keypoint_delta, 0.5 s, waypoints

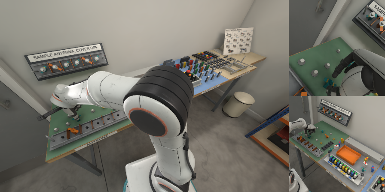R -424 555 386, -2 100 3, -70 -3 72, 8, tips 30 42 177, 30 92 178, 8 52 96, -14 54 84, -30 53 77. Base. Camera 611, 0 71 70, 100 0 0

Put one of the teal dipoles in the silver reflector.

R500518498502500497496499504t500500500i500500500m500503497r500500500l501500501 B500500500
